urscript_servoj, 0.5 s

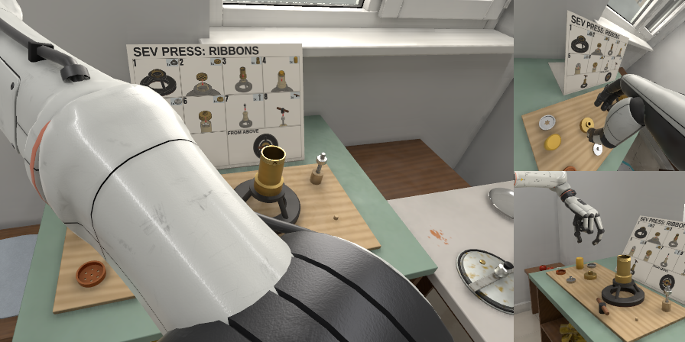R joints -20 60 31 -71 107 54, 822 133 176, -1 -1 -100, 38 -93 1, 58, tips 21 27 177, 33 106 178, 8 106 178, -14 57 94, -30 56 84. Torso joints 456. Camera 343 163 559, 64 -40 -65, -46 -88 10
servoj([-0.3462, 1.0471, 0.5476, -1.2440, 1.8642, 0.9497])
rq_move(146)
set_thumb([0.021, 0.027, 0.177])
set_index([0.033, 0.106, 0.178])
set_middle([0.008, 0.106, 0.178])
set_ring([-0.014, 0.057, 0.094])
set_little([-0.030, 0.056, 0.084])
set_torso([0.456])

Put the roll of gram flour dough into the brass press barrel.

servoj([-0.4199, 1.1913, 0.4583, -1.1638, 1.7016, 0.9717])
set_thumb([0.020, 0.026, 0.177])
set_ring([-0.014, 0.057, 0.093])
